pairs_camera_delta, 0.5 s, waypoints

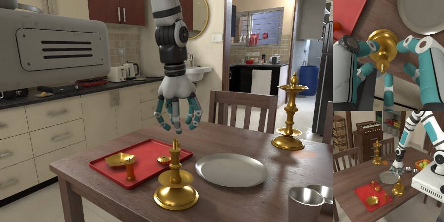R 40 38 700, 10 94 34, 45 26 -85, 56, tips 0 -36 147, 34 -11 146, 21 29 146, -21 29 146, -34 -11 146. Base. Camera 430, -3 -97 -25

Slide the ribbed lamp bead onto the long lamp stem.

position x=+22 y=+5 z=+77 rotation rx=+18.8 ry=-12.7 rz=-25.0 grip=+1 thumb thumb_x=+0 thumb_y=+0 thumb_z=+0 index index_x=-1 index_y=+0 index_z=+0 middle middle_x=+0 middle_y=+0 middle_z=+0 ring ring_x=+0 ring_y=+0 ring_z=+0 little little_x=+0 little_y=+0 little_z=+0 | base forward=+0 left=+0 turn_left=+0.0
